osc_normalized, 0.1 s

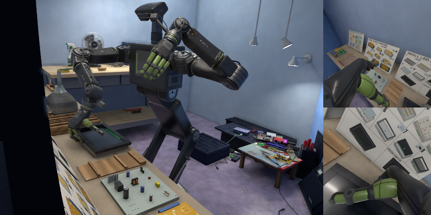R 520 23 38, -16 2 -99, 97 -16 -16, 57, tips 94 -20 85, 22 49 125, 6 53 124, -10 43 56, -22 42 51. L 438 330 387, 35 -42 -84, -76 -65 1, 96, tips 15 12 123, 21 -106 124, 4 -106 125, -13 -107 122, -28 -104 102. Base. Camera 1064 946 513, -73 -62 -29, -66 75 5

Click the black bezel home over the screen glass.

[0.004, -0.003, 0.005, -0.006, -0.017, -0.001, -0.15, 0.011, 0.009, -0.007, 0.000, 0.000, 0.000, 0.000, 0.000, 0.000, 0.000, 0.000, 0.000, 0.000, 0.000, 0.000, 0.000, 0.000, 0.000, 0.000, 0.000, 0.000, -1.00, 0.000, 0.000, 0.000, 0.000, 0.000, 0.000, 0.000, 0.000, 0.000, 0.000, 0.000, 0.000, 0.000, 0.000, 0.000, 0.000, 0.000, 0.000]
